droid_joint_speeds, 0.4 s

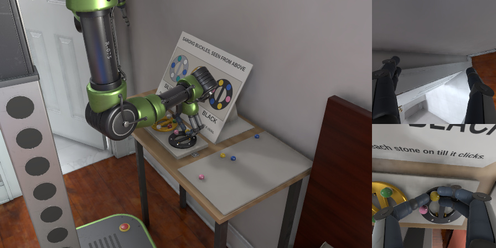R joints -20 -6 97 40 -89 93, 383 -39 25, 0 0 -100, 30 -96 1, 14, tips 0 -17 129, 12 14 130, -12 15 131. L joints 57 28 89 9 -107 12, 452 762 259, 41 63 -66, -16 -66 -73, 126, tips 0 75 145, 12 -74 147, -12 -74 147. Torso joints 694. Base. Camera -102 -991 749, 38 75 -54, 89 -45 -1

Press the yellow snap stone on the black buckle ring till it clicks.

[0.08, -0.01, 0.13, 0.00, -0.14, 0.02, 0.88, 0.000, 0.000, 0.000, 0.000, 0.002, 0.000, 0.000, 0.002, 0.000, 0.00, 0.00, 0.00, 0.00, 0.00, 0.00, 0.00, 0.000, 0.000, 0.000, 0.000, 0.000, 0.000, 0.000, 0.000, 0.000, 0.000, 0.000, 0.000, 0.000]
